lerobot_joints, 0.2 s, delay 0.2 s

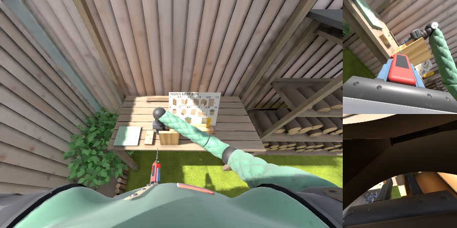R joints 28 15 -59 101 40 -106 63, 562 81 850, -14 1 -99, 1 -100 -1, 40. L joints 0 41 -88 113 -90 -88 -28, 298 104 822, 100 0 0, 0 -71 70, 42. Torso joints 892. Base. Head 0 52. Camera 133 3 1644, 61 0 -79, 0 -100 0
{"right_j1.pos": 27.9, "right_j2.pos": 14.6, "right_j3.pos": -58.6, "right_j4.pos": 101.2, "right_j5.pos": 39.5, "right_j6.pos": -105.8, "right_j7.pos": 63.2, "right_grip.pos": 37, "left_j1.pos": -0.1, "left_j2.pos": 40.7, "left_j3.pos": -88.1, "left_j4.pos": 113.2, "left_j5.pos": -89.9, "left_j6.pos": -88.4, "left_j7.pos": -27.8, "left_grip.pos": 38, "t1.pos": 891.6, "forward.pos": 0.0, "left.pos": 0.0, "turn_left.pos": 0.0, "pan.pos": 0.0, "tilt.pos": 51.9}

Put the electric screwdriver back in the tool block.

{"right_j1.pos": 35.9, "right_j2.pos": 15.8, "right_j3.pos": -64.2, "right_j4.pos": 104.8, "right_j5.pos": 48.3, "right_j6.pos": -106.8, "right_j7.pos": 71.4, "right_grip.pos": 37, "left_j1.pos": -0.1, "left_j2.pos": 40.7, "left_j3.pos": -88.1, "left_j4.pos": 113.3, "left_j5.pos": -90.0, "left_j6.pos": -88.4, "left_j7.pos": -27.8, "left_grip.pos": 29, "t1.pos": 891.0, "forward.pos": 0.0, "left.pos": 0.0, "turn_left.pos": 0.0, "pan.pos": 0.0, "tilt.pos": 51.8}
